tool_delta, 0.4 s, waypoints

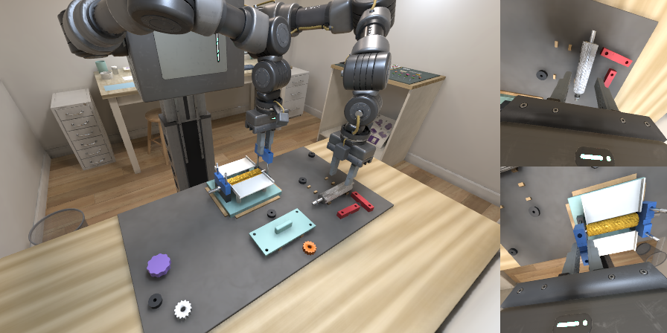R 46 357 572, -3 100 0, -84 -3 -54, 15. L 269 411 515, 0 100 0, 54 0 -84, 44. Base. Camera 497, 1 59 80, 100 -1 0

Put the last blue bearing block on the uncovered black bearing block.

R501499508500500500485 L500500500 B500500500
